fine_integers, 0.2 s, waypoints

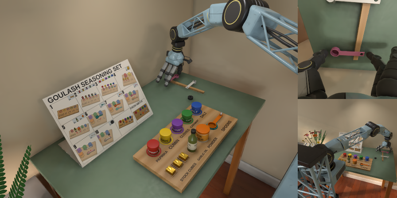R 922 -390 28, 12 1 -99, -12 99 0, 120, tips 0 -72 176, 30 124 157, 0 71 178, -30 125 157. Camera 166 518 686, 60 -55 -58, -70 -72 -5
92183,-38974,2765,-1875,30146,107,11963,0,-7231,17602,3034,12447,15698,0,7062,17822,-3034,12490,15660

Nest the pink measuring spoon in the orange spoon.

92196,-38984,2440,-1868,30141,102,10678,0,-6572,17604,3034,12394,15754,0,6262,17822,-3034,12495,15654
